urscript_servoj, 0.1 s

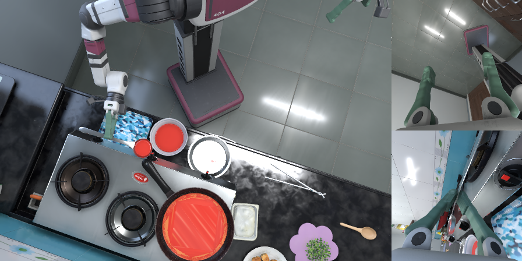R joints -42 40 80 -117 -47 81, 234 -532 168, 84 -55 0, -2 -2 -100, 1. L joints 6 130 126 -53 72 -151, 271 287 437, 0 0 -100, 0 -100 0, 100. Torso joints 926. Camera 498 -311 1201, -14 7 -99, 44 90 0
servoj([-0.7268, 0.6940, 1.3885, -2.0403, -0.8141, 1.4191]) # right
rq_move(252) # right
servoj([0.0974, 2.2767, 2.1958, -0.9178, 1.2629, -2.6270]) # left
rq_move(0) # left
set_torso([0.926])

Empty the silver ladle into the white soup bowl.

servoj([-0.7595, 0.6147, 1.4101, -2.1425, -0.8376, 1.4327]) # right
rq_move(254) # right
servoj([0.0968, 2.2758, 2.1951, -0.9181, 1.2628, -2.6276]) # left
